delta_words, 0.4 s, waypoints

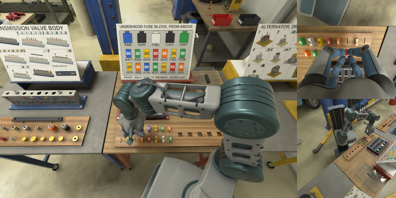R -65 577 232, 0 100 0, -72 0 70, 11, tips 0 -15 156, 17 0 156, 0 16 156, -16 0 156. Base. Head 29 54. Camera 677, 0 81 58, 100 0 0

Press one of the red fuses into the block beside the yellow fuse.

R right 15 up 10 away 93 tipaway 0 close 11t500512493i482500490m500481489r519500489 B500500500
